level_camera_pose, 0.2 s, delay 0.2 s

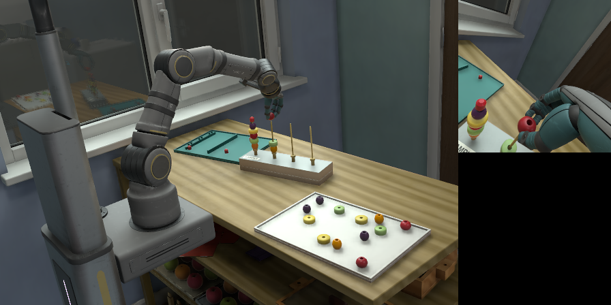R 74 541 1658, -24 95 20, 64 0 77, 19, tips 13 23 104, 20 55 105, 5 54 105. Base. Camera 746, -5 37 93, 99 12 0
R519635664476595520564500577019t500500500i500500500m500500500 B500500500

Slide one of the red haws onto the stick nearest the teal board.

R519639664476595520564500577005t502513496i499493498m499495497
